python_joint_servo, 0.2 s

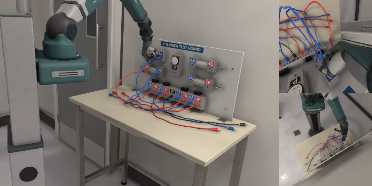R joints -32 48 79 27 -103, 658 325 1106, 71 -25 -66, -32 71 -62, 0, tips 18 33 107, 20 51 108, 6 43 75. Torso joints 824. Base. Camera -115 -1030 1396, 43 85 -31, 90 -43 5
arm.servo_j([-0.551, 0.845, 1.371, 0.478, -1.799])
arm.gripper.move(0.000)
arm.move_thumb(0.018, 0.033, 0.107)
arm.move_index(0.020, 0.051, 0.108)
arm.move_middle(0.006, 0.043, 0.075)
torso.move(0.824)
base.move(0.000, 0.000, 0.000)

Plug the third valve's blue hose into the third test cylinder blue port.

arm.servo_j([-0.548, 0.860, 1.341, 0.494, -1.802])
arm.move_thumb(0.021, 0.057, 0.092)
arm.move_index(0.024, 0.032, 0.092)
arm.move_middle(0.006, 0.043, 0.072)
